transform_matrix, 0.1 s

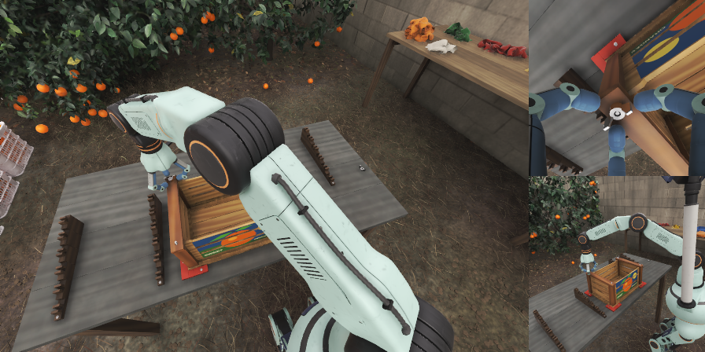R 526 346 182, 0 0 -100, -93 -37 0, 37, tips 0 -27 132, 23 13 132, -23 13 133. Base. Head -18 52. Camera 44 186 721, 59 -20 -79, -32 -95 0
matrix: 0.370 -0.929 0.000 0.526 -0.929 -0.370 0.003 0.346 -0.002 -0.001 -1.000 0.182; gripper: 0.037; thumb: 0.000 -0.027 0.132; index: 0.023 0.013 0.132; middle: -0.023 0.013 0.133
base: 0.000 0.000 0.000
head: -0.322 0.905

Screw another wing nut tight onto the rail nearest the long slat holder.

matrix: 0.405 -0.914 -0.001 0.526 -0.914 -0.405 0.002 0.346 -0.002 0.000 -1.000 0.181; middle: -0.023 0.013 0.132
head: -0.321 0.905
